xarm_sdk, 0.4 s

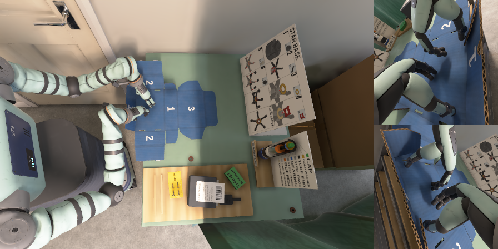R 437 84 28, -2 0 -100, 97 23 -2, 34, tips 11 17 104, 18 64 105, 4 64 105. L 484 161 18, -4 9 -100, -47 87 10, 71, tips 13 2 104, 18 -84 105, 3 -78 104. Base. Camera 493 -245 930, 15 24 -96, 94 -33 7
right.set_servo_cartesian([437.4, 84.3, 28.1, -179.1, -0.1, 103.5])
right.set_gripper_position(357)
right.move_thumb(11.2, 17.4, 104.2)
right.move_index(17.6, 63.6, 105.2)
right.move_middle(3.6, 64.1, 105.0)
left.set_servo_cartesian([484.2, 161.3, 17.8, 174.5, 0.6, -151.6])
left.set_gripper_position(744)
left.move_thumb(12.8, 2.2, 104.4)
left.move_index(18.2, -83.5, 104.9)
left.move_middle(3.5, -78.2, 104.5)
base.move(0.0, 0.0, 0.0)

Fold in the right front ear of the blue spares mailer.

right.set_servo_cartesian([438.0, 85.2, 26.6, -179.1, -0.2, 103.5])
right.set_gripper_position(374)
right.move_thumb(14.6, 15.1, 104.6)
right.move_index(17.6, 63.3, 104.9)
right.move_middle(3.6, 64.1, 104.9)
left.set_servo_cartesian([483.7, 163.6, 5.8, 172.0, 0.0, -151.5])
left.set_gripper_position(785)
left.move_thumb(13.0, 1.6, 104.3)
left.move_index(16.9, -77.1, 105.1)
left.move_middle(3.3, -92.6, 105.7)
base.move(0.1, 0.0, 0.0)
